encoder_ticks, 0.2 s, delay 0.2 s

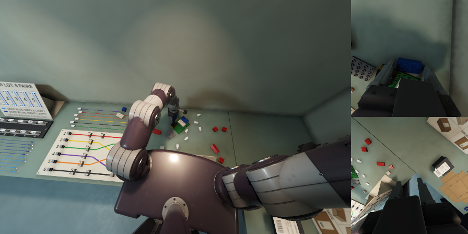R joints 61 -2 12 126 0 43 -31, 192 -426 404, 0 -1 -100, -49 -87 1, 42. L joints -7 74 22 59 0 24 79, 507 132 24, 0 0 -100, 95 -31 0, 78. Torso joints 847. Base. Head 12 60. Camera 8 13 926, 49 10 -87, 21 -98 0
2741,2023,2190,3480,2044,2542,1696,42,1966,2894,2304,2717,2050,2326,2949,78,847,0,0,2048,2184,2730

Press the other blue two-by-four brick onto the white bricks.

2741,2023,2190,3480,2044,2542,1696,42,1965,2893,2304,2718,2049,2326,2951,42,847,0,0,2048,2184,2730
